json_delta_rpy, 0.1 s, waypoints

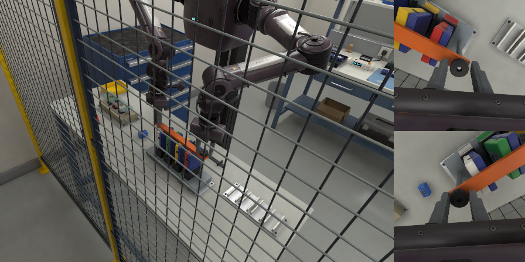R 430 69 1028, 0 0 -100, 49 87 0, 30. L 431 324 1028, 0 0 -100, -40 92 0, 37. Base. Camera 975 728 1651, -60 -50 -62, -69 72 9

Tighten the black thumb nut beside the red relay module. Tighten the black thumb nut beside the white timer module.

{"right": {"position": {"x": -0.7, "y": 0.3, "z": 0.1}, "rotation": {"roll": -0.1, "pitch": -0.2, "yaw": -0.8}, "grip": 0.14}, "left": {"position": {"x": 0.6, "y": 0.1, "z": 0.2}, "rotation": {"roll": 0.0, "pitch": -0.1, "yaw": -0.4}, "grip": 0.17}, "base": {"forward": 0.0, "left": 0.1, "turn_left": 0.0}}
